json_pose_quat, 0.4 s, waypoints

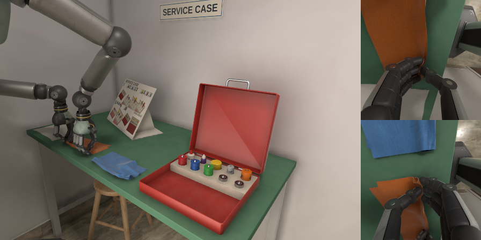R 335 -96 23, -1 0 -100, -100 -4 1, 0, tips 0 -6 143, 23 6 145, 0 11 147, -23 6 145. L 323 88 25, 1 1 -100, -100 -4 -1, 0, tips 0 7 144, 23 -6 145, 0 -11 147, -23 -5 145. Base. Camera -116 -1008 481, 74 60 -31, 64 -77 2
{"right": {"position": [0.335, -0.096, 0.023], "rotation": [0.006, 0.722, -0.692, -0.004], "gripper": 0.000, "thumb": [0.000, -0.006, 0.143], "index": [0.023, 0.006, 0.145], "middle": [0.000, 0.011, 0.147], "ring": [-0.023, 0.006, 0.145]}, "left": {"position": [0.323, 0.088, 0.025], "rotation": [0.007, -0.720, 0.694, -0.002], "gripper": 0.000, "thumb": [0.000, 0.007, 0.144], "index": [0.023, -0.006, 0.145], "middle": [0.000, -0.011, 0.147], "ring": [-0.023, -0.005, 0.145]}, "base": [0.000, 0.000, 0.000]}

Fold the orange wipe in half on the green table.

{"right": {"position": [0.335, -0.096, 0.020], "rotation": [0.006, 0.718, -0.696, -0.004], "thumb": [0.000, -0.003, 0.141], "middle": [0.000, 0.006, 0.145]}, "left": {"rotation": [0.006, -0.719, 0.695, -0.001], "thumb": [0.000, 0.003, 0.142], "middle": [0.000, -0.005, 0.145], "ring": [-0.023, -0.006, 0.145]}}
